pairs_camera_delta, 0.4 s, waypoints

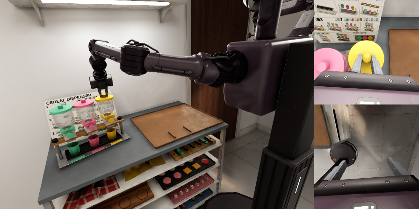R 707 -337 1112, 7 93 36, 85 -25 46, 110. L -305 -57 902, -11 69 72, 92 -20 33, 22. Base. Camera 1355, -8 -93 -36

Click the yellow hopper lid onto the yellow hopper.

R: position x=-5 y=-1 z=+2 rotation rx=+0.0 ry=+0.1 rz=-0.2 | L: position x=-2 y=+5 z=+0 rotation rx=-1.6 ry=+0.5 rz=-1.2 grip=-22 | base forward=+0 left=+0 turn_left=-0.1
